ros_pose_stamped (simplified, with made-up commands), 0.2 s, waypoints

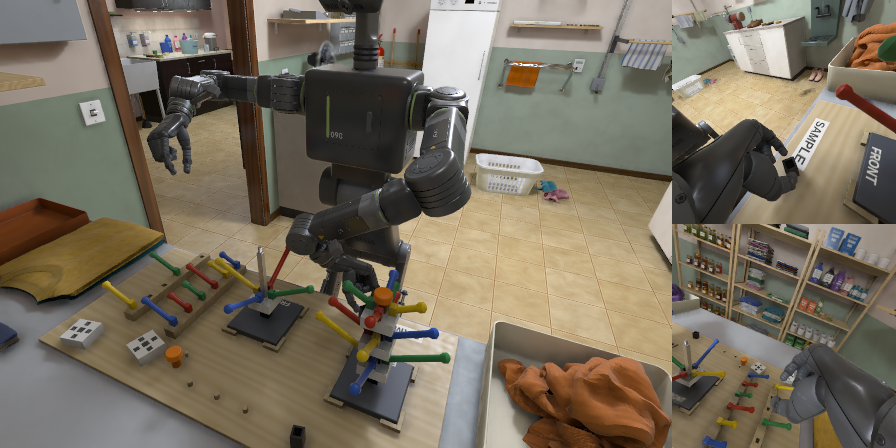R 356 -330 311, 24 35 -91, 97 0 26, 14, tips 15 26 125, 15 68 125, 6 43 74, -10 40 66, -22 39 60. L 339 153 54, 25 34 -91, 81 -59 0, 15, tips 15 -26 124, 15 -69 125, 7 -43 74, -10 -40 66, -21 -39 59. Base. Camera 957 341 644, -79 -34 -50, -41 91 2
right_pose: {position: {x: 0.3559, y: -0.3298, z: 0.3114}, orientation: {x: -0.674, y: -0.706, z: -0.213, w: 0.033}}
right_gripper: {position: 0.0143}
right_thumb: {thumb_x: 0.0149, thumb_y: 0.0262, thumb_z: 0.1247}
right_index: {index_x: 0.0152, index_y: 0.0675, index_z: 0.1254}
right_middle: {middle_x: 0.0064, middle_y: 0.0434, middle_z: 0.0744}
right_ring: {ring_x: -0.0096, ring_y: 0.0402, ring_z: 0.0659}
right_little: {little_x: -0.0216, little_y: 0.0392, little_z: 0.0596}
left_pose: {position: {x: 0.3387, y: 0.1529, z: 0.0536}, orientation: {x: -0.871, y: -0.440, z: -0.194, w: 0.097}}
left_gripper: {position: 0.0148}
left_thumb: {thumb_x: 0.0152, thumb_y: -0.0262, thumb_z: 0.1239}
left_index: {index_x: 0.0152, index_y: -0.0690, index_z: 0.1251}
left_middle: {middle_x: 0.0066, middle_y: -0.0430, middle_z: 0.0738}
left_ring: {ring_x: -0.0096, ring_y: -0.0397, ring_z: 0.0660}
left_little: {little_x: -0.0213, little_y: -0.0389, little_z: 0.0595}
base: {forward: 0.0000, left: 0.0000, turn_left: 0.000}

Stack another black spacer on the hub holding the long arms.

right_pose: {position: {x: 0.3559, y: -0.3300, z: 0.3114}, orientation: {x: -0.674, y: -0.706, z: -0.213, w: 0.033}}
right_gripper: {position: 0.0144}
right_thumb: {thumb_x: 0.0148, thumb_y: 0.0263, thumb_z: 0.1247}
right_index: {index_x: 0.0150, index_y: 0.0672, index_z: 0.1254}
right_middle: {middle_x: 0.0063, middle_y: 0.0433, middle_z: 0.0738}
right_little: {little_x: -0.0214, little_y: 0.0393, little_z: 0.0596}
left_pose: {position: {x: 0.3398, y: 0.1538, z: 0.0470}, orientation: {x: -0.871, y: -0.440, z: -0.194, w: 0.097}}
left_gripper: {position: 0.0111}
left_thumb: {thumb_x: 0.0152, thumb_y: -0.0281, thumb_z: 0.1239}
left_index: {index_x: 0.0152, index_y: -0.0650, index_z: 0.1251}
left_middle: {middle_x: 0.0066, middle_y: -0.0431, middle_z: 0.0740}
left_ring: {ring_x: -0.0096, ring_y: -0.0397, ring_z: 0.0661}
left_little: {little_x: -0.0212, little_y: -0.0389, little_z: 0.0595}
base: {forward: -0.0001, left: 0.0000, turn_left: 0.000}
